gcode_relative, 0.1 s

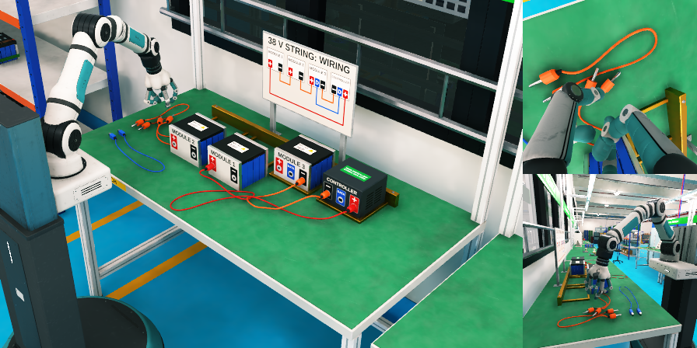R 674 274 99, 24 1 -97, 28 -96 7, 37, tips 0 -26 147, -18 8 94, 15 21 146, -16 21 147, -26 -8 108. Base. Camera -843 -1760 1394, 60 59 -54, 71 -71 1

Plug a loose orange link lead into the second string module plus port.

G91 G1 X1.6 Y-1.4 Z-12.2 A0.0 B0.0 C2.5 S36.3
